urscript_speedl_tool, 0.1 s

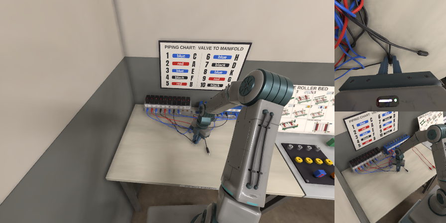R 171 691 511, -16 98 -11, 58 0 -82, 12. Base. Camera 706, 0 66 75, 100 0 0

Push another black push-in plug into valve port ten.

speedl(in_tool([-0.025, -0.019, -0.164, 0.08, 0.00, 0.39]), a=5)
rq_move(254)
set_base([0.000, 0.000, 0.00])
